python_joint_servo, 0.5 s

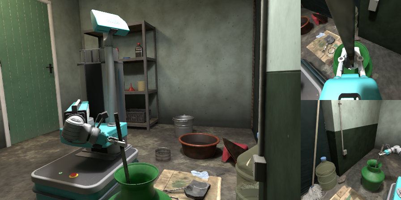R joints -38 4 8 67 -88 -88, 331 451 542, -54 75 -38, 81 58 -1, 14. Torso joints 117. Camera 982 853 801, -92 -38 -12, -38 93 -4
arm.servo_j([-0.668, 0.004, 0.008, 1.176, -1.531, -1.538])
arm.gripper.move(0.014)
torso.move(0.117)

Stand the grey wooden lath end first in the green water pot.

arm.servo_j([-0.666, 0.004, 0.008, 1.188, -1.533, -1.539])
arm.gripper.move(0.000)
torso.move(0.059)
